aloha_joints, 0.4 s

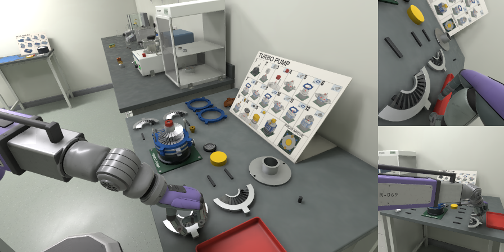R joints 49 80 92 14 -40 -52, 522 -499 48, -6 -34 -94, 98 -19 0, 12, tips 15 26 122, 15 69 123, 6 37 87, -9 31 78, -18 32 70. Torso joints 689. Base. Camera 401 -760 516, 41 73 -54, 83 -54 -11
[0.851, 1.401, 0.092, 0.240, -0.704, -0.901, 0.13, 0.015, 0.026, 0.122, 0.015, 0.069, 0.123, 0.006, 0.037, 0.087, -0.009, 0.031, 0.078, -0.018, 0.032, 0.070, 0.689, 0.000, 0.000, 0.000]

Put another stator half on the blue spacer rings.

[0.850, 1.354, 0.098, 0.254, -0.659, -0.919, 0.06, 0.015, 0.033, 0.120, 0.016, 0.063, 0.122, 0.006, 0.037, 0.087, -0.009, 0.031, 0.077, -0.018, 0.032, 0.070, 0.689, 0.000, 0.000, 0.000]
